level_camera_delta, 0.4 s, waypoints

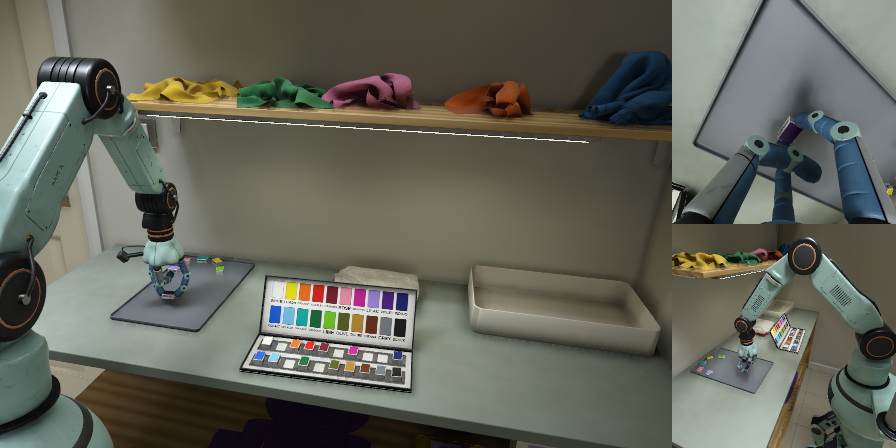R -409 614 1094, 0 100 -1, 10 1 99, 34, tips 0 28 102, 20 11 147, -21 11 147. Base. Camera 1476, 1 36 93, 100 -2 0

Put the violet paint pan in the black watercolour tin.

R622485398499452501485t500500500i490499497m509499497 B500500500
